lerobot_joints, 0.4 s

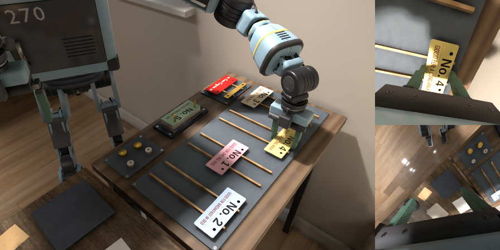R joints 98 27 -82 107 -94 96 -101, 425 -80 254, 0 0 -100, 0 100 0, 110. L joints 58 59 -57 57 76 -71 -67, 455 590 19, 0 0 -100, 87 50 0, 57. Torso joints 487. Base. Camera 976 110 627, -73 24 -64, 32 95 -2
{"right_j1.pos": 98.1, "right_j2.pos": 26.7, "right_j3.pos": -82.2, "right_j4.pos": 106.6, "right_j5.pos": -94.4, "right_j6.pos": 96.3, "right_j7.pos": -100.7, "right_grip.pos": 100, "left_j1.pos": 58.2, "left_j2.pos": 59.3, "left_j3.pos": -57.2, "left_j4.pos": 56.7, "left_j5.pos": 76.0, "left_j6.pos": -70.5, "left_j7.pos": -66.8, "left_grip.pos": 52, "t1.pos": 487.3, "forward.pos": 0.0, "left.pos": 0.0, "turn_left.pos": 0.0}

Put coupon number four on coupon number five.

{"right_j1.pos": 98.1, "right_j2.pos": 26.7, "right_j3.pos": -82.2, "right_j4.pos": 106.7, "right_j5.pos": -94.4, "right_j6.pos": 96.3, "right_j7.pos": -100.7, "right_grip.pos": 100, "left_j1.pos": 58.5, "left_j2.pos": 63.6, "left_j3.pos": -56.2, "left_j4.pos": 64.6, "left_j5.pos": 76.3, "left_j6.pos": -73.8, "left_j7.pos": -63.0, "left_grip.pos": 46, "t1.pos": 487.3, "forward.pos": 0.0, "left.pos": 0.1, "turn_left.pos": 0.0}
